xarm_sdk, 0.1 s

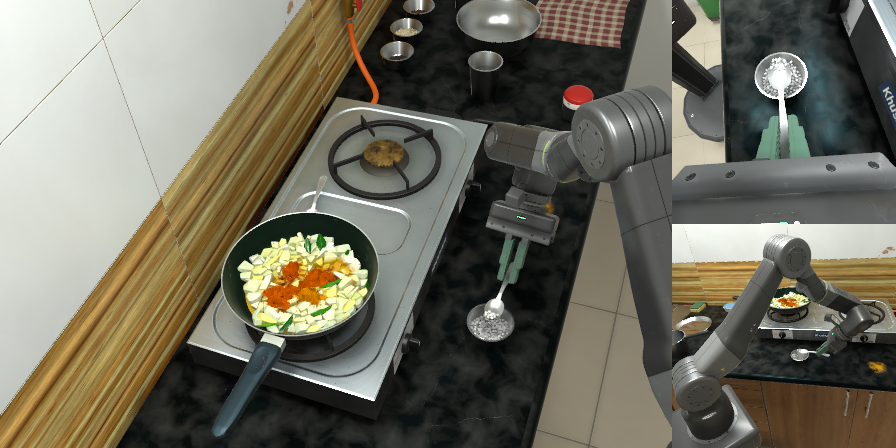R 545 10 67, -42 49 -76, 77 63 -1, 9. Camera -176 535 1172, 65 -20 -74, -39 -92 -9
arm.set_servo_cartesian([545.0, 9.8, 67.1, -178.9, -40.1, 128.7])
arm.set_gripper_position(72)

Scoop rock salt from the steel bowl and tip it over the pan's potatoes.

arm.set_servo_cartesian([545.5, 11.0, 72.5, -178.9, -40.1, 128.7])
arm.set_gripper_position(1)
